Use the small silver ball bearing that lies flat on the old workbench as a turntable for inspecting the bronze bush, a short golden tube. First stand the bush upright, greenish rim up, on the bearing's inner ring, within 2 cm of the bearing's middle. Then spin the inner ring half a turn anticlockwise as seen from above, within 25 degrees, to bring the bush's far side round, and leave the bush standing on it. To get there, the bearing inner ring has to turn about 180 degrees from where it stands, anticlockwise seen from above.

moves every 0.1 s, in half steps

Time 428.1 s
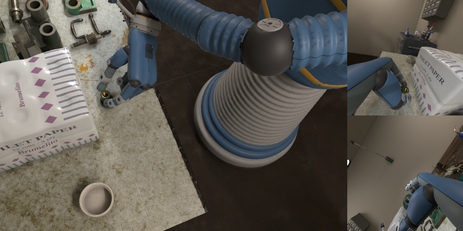C568 R477668461488485402403479515154t526483696i537667699m507668700r478668694e527590548 L470714347437570467454500589015t527454697i529399700m511428601r481431590e561620332

Lt500505500i499494500m500502508r500503507
Li499494500m500501507r500502508
Lm500501512r500502509
Li500498500m499500507r500501508
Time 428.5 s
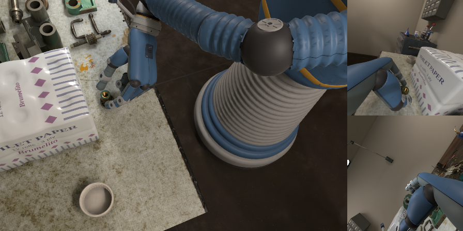C568 R477668461488485402403479515154t526483696i537667699m507668700r478668694e527590548 L470714347437570467454500589022t527459697i528392700m511430612r482434600e561620332

L504498498500502500500m499499506r500502507
L504498496500514500500t500500501m500500504r500501505e502502484
L506496492500530500500m500500504
L506496488500550500500m500500504
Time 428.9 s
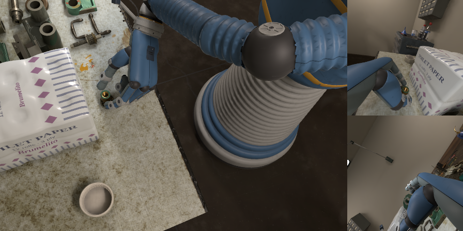C568 R477668461488485402403479515154t526483696i537667699m507668700r478668694e527590548 L470715347434570472461500592022t527459698i528391700m511430617r482435606e561619329

L508494484500566500500m500500503
L508496482500578500500
L508496482500582500500
L506496482500584498500
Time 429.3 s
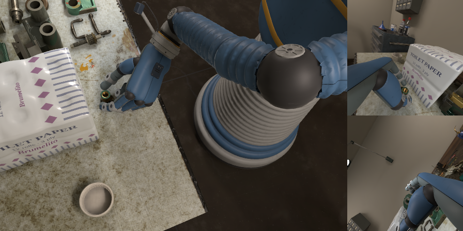C568 R477668461488485402403479515154t526483696i537667699m507668700r478668694e527590548 L470714346428569499500501600022t527459698i528391700m511430619r482435606e563610310

L506496484502584498500e545432374
L504494486502578498500e550444384
L506494488502570498500
L506494490500556498500
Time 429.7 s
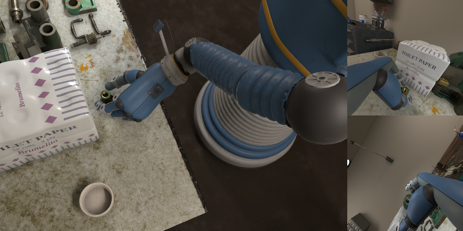C568 R477668461488485402403479515154t526483696i537667699m507668700r478668694e527590548 L470714346434570528539500592022t527459698i528391700m511430619r482435606e570600292

L504494492500544498500t500495500i500503500
Lt500488500i501511501
Lt500488500
Lt500495500i501507500
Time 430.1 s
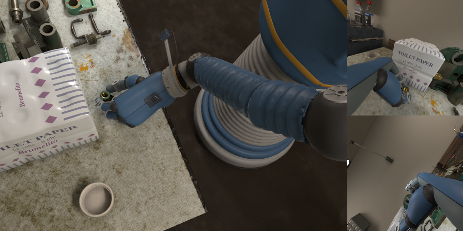C568 R477668461488485402403479515154t526483696i537667699m507668700r478668694e527590548 L470714345440571537553500585010t527450699i529398701m511430619r482435606e574596284

L504498498500502500500t500496498i501506498
Lt501487496i502515495m500500496r500500496
Lt502479493i503521493m500501495r500500495
Lt502476492i503523492m500501495r500500495
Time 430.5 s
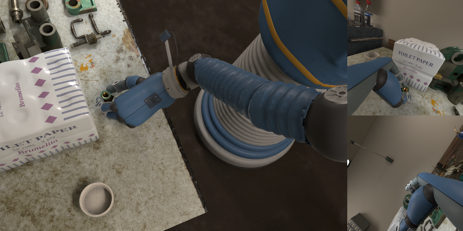C568 R477668461488485402403479515154t526483696i537667699m507668700r478668694e527590548 L471714345440571538553500585008t527450698i529400700m511431615r482435602e574596284

Lt502475492i503524492m500500495r500500495
Li504524492m500500495r500499495
Lm500500495r500499496
Lm500500495r500499496
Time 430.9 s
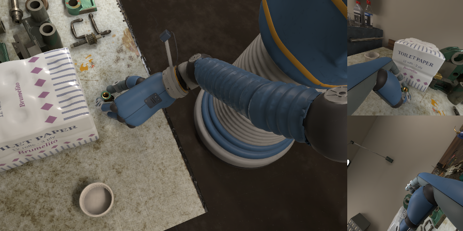C568 R477668461488485402403479515154t526483696i537667699m507668700r478668694e527590548 L471714345440571538553500585008t526450698i529400700m511431609r481434596e574596284

Lm500500495r500499496
Lm500500495r500499496
L502494500502500500500
L504492498506500498500m500499497r500498498
